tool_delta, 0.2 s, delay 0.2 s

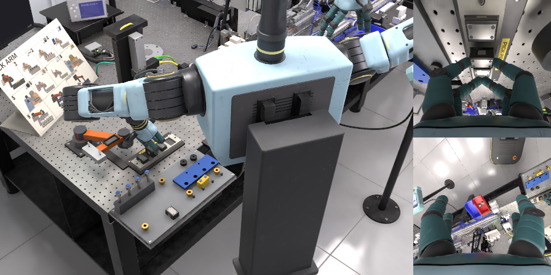R 396 684 1222, 0 100 0, -95 0 -30, 112, tips 19 -66 131, 19 66 131, -19 66 131, -19 -66 131. L -191 1132 1232, 26 93 25, -72 2 69, 32, tips 18 23 130, 19 -25 131, -19 -6 126, -19 6 126. Base. Camera 1180, 0 67 75, 100 0 0

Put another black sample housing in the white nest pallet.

R500500500500500500500 L502501508500501499485t500482494i500529489m500507496r500493497 B500500500
